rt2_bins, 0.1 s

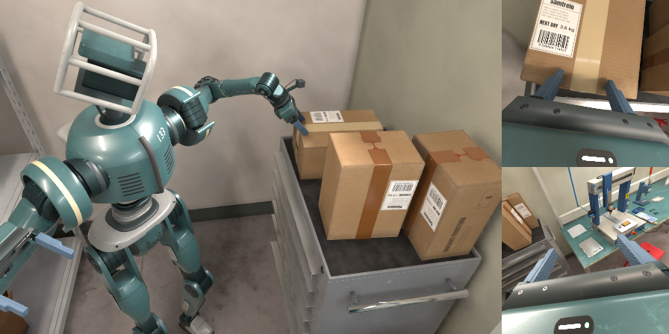R 292 -359 355, 88 34 -34, 37 -93 4, 110. L 259 565 165, 47 40 -79, 65 -76 0, 77. Camera 813 -432 938, -47 59 -65, 79 62 -1

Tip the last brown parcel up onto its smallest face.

0 128 128 128 128 128 128 0 128 128 124 127 127 128 77
